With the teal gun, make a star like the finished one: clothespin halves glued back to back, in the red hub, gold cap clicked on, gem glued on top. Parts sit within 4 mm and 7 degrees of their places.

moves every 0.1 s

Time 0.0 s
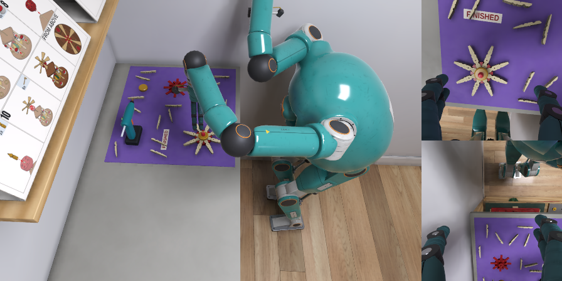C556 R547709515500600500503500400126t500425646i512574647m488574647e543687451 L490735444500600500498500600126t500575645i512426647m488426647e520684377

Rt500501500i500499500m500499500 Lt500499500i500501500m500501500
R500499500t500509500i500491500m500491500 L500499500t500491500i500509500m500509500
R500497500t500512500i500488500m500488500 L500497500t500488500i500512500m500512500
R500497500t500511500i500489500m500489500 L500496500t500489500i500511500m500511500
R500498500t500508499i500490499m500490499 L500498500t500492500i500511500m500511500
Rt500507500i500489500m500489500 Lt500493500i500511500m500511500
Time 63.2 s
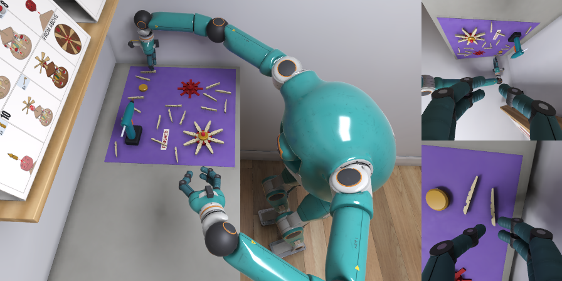C556 R434756529500600499488501599017t500482646i512517646m488517647e508701519 L493699358474540588404479481020t500519645i512482647m488482647e573699279

hold
R496507501501500500500
R493514501
R494516500501500499500
R497514501t500505500i500496500m500496500
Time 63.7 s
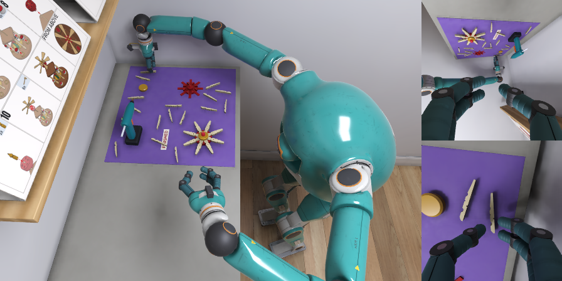C556 R432761529500600500488500599017t500482646i512517646m488517647e506704516 L493699358474540588404479481020t500519645i512482647m488482647e573699279

R499512501t500506500m500495500
R500510500i500496500m500495500
Rt500506500i500495500m500495500
R500502500t500505500m500495500
Rt500505500i500495500m500495500
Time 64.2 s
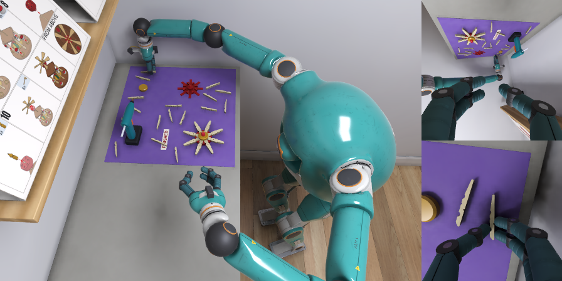C556 R432764529500600501488499599004t500490646i512512647m488511647e505705516 L493699358474540588404479481020t500519645i512482647m488482647e573699279

Rt500501500i500499500m500499500
Rt500504498i500498499m500497499
Rt500508496i500495497m500495497
hold
Rt500509496i500494498m500494497
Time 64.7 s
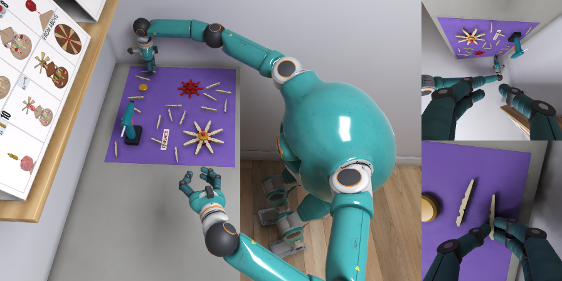C556 R432765529500600500488500599002t500490645i512511646m488509646e505705516 L493699358474540588404479481020t500519645i512482647m488482647e573699279

R500500502m500495498 L500500501501499499500t500503500i500497500m500497500
R500490501 L498504503505496493500
R501477499 L497508506511493485500
R504466490497501499500 L497513509518490476500
R508463478494502497500 L496517512523488468500
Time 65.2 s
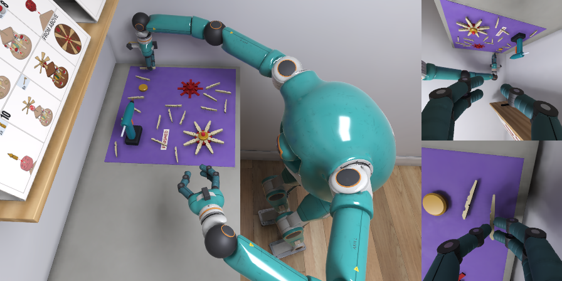C556 R432756528501600499489501599002t500491645i512511646m488509646e506702516 L492702360472531591405503470025t500522645i512480647m488479647e574701278

R513467463491502495500 L494519513526488464500
R517474453490502494500 L494519513527490463500
R520478447489502494500 L494519514528493462500
R521479445490503494500e508491507 L494519514528495462500
R521481443491502495500e507492506 L494519514528498462500
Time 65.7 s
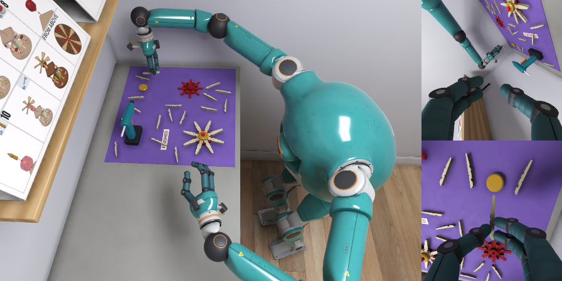C556 R442741503510598482494518598002t500491645i512511646m488509646e510696520 L489712368469504595439576477026t500522645i512479647m488479647e573712278

R520482443491502495500e504494503 L494519514528500462500
R520483444489503493500e499497499 L494519514528503463500
R520484444486503491500e497500497 L494520514529506463500
R520485443483503489500e498503497 L494520515529508463500
R520485444483504489500 L494518514528510465500
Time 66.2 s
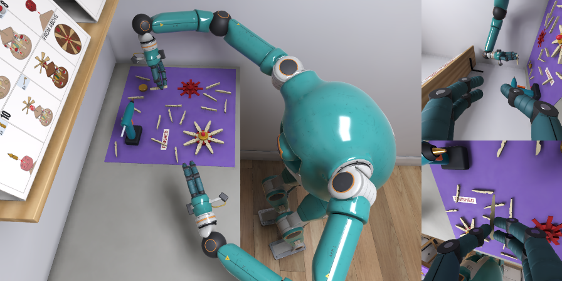C556 R454732472522590462503539592002t500491645i512511646m488509646e510695520 L486721376468475591505596528026t500522645i512479647m488479647e567730283

R521485444483503489500 L495516513527512467500
R521486443484503489500 L496513513525513470500
R520485443484503489500 L494506516517510480500
R520486443485503489500 L492500520509505490500
R520486444486502490500e494505494 L493495520
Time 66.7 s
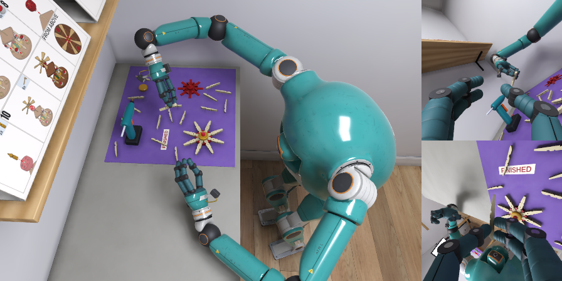C556 R467723441536569438519560578002t500491645i512511646m488509646e507698517 L482726384468456584551567554026t500522645i512479647m488479647e560742291

R520486444486502490500e493504492 L494495516
R521486444486502490500 L497496509e492497504
R520487446487502490500 L499498503
R519488450488502491500
R517489454489501492500
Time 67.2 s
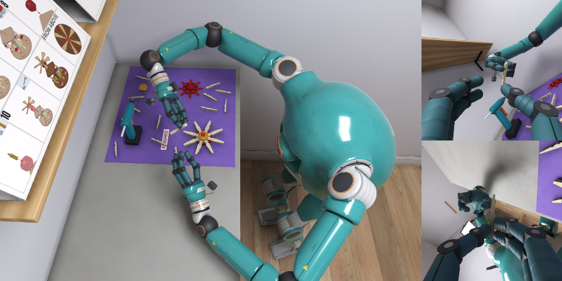C556 R479715412545545423533572561002t500491645i512511646m488509646e503702512 L481724388468456584551567555026t500522645i512479647m488479647e557742293

R513492466492501494500
R508495478495501496500
R504498490
R501500497
hold
